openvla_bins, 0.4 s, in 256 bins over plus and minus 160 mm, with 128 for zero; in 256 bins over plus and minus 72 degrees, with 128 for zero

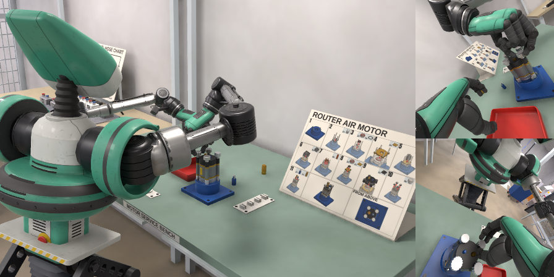R -33 39 1548, 0 94 33, -88 16 -45, 17, tips 15 29 124, 24 62 125, 6 62 125, -10 40 66, -21 39 60. L -26 15 1711, 31 93 20, -86 19 47, 68, tips 15 -5 125, 24 -88 125, 6 -88 125, -10 -40 66, -22 -39 60. Base. Camera 722, 1 -94 -34

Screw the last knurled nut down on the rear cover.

128 128 128 128 202 154 0 129 137 125 127 123 126 127 123 125 128 128 124 129 128 126 128 128 128 128 128 128 181 128 128 128 128 128 128 128 128 128 128 128 128 128 128 128 128 128 128
